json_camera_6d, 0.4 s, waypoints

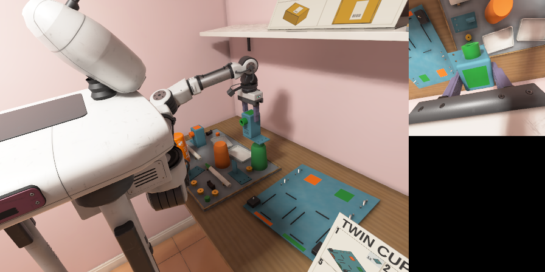R 205 -85 1020, 15 87 48, -50 -35 79, 58. Base. Camera 1508, -15 -87 -48
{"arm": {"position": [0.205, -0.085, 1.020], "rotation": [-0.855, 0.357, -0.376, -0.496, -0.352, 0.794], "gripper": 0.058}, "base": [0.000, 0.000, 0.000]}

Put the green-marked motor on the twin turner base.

{"arm": {"position": [0.314, -0.024, 0.947], "rotation": [-0.835, 0.368, -0.410, -0.530, -0.337, 0.778], "gripper": 0.048}, "base": [0.000, 0.000, 0.000]}
